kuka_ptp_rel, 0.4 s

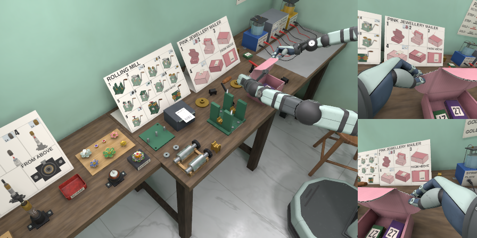R joints 112 21 17 68 -28 -3 23, 710 -127 149, 18 83 -53, 98 -20 0, 1, tips 13 29 105, 17 42 106, 3 43 105, -10 43 102. L joints 98 32 56 64 -3 -12 -5, 717 110 145, 13 -84 -52, -99 -15 0, 0, tips 13 -34 105, 18 -45 106, 4 -46 105, -11 -47 103. Torso joints 676. Base. Camera 200 1129 996, 49 -48 -72, -72 -70 -2

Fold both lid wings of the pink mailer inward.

R: PTP_REL {A1 5.33, A2 0.05, A3 1.84, A4 16.50, A5 10.06, A6 21.13, A7 4.46}
R: GRIP(0.0)
R: SET_thumb({thumb_x 0.5, thumb_y 12.8, thumb_z -3.9})
R: SET_index({index_x 0.0, index_y -4.5, index_z -1.9})
R: SET_middle({middle_x 0.0, middle_y -5.1, middle_z -0.8})
R: SET_ring({ring_x -0.1, ring_y -1.1, ring_z -0.9})
L: PTP_REL {A1 1.04, A2 4.65, A3 2.28, A4 17.45, A5 3.72, A6 25.53, A7 5.04}
L: SET_index({index_x 0.2, index_y 0.6, index_z -0.9})
SET_torso({t1 1.3})
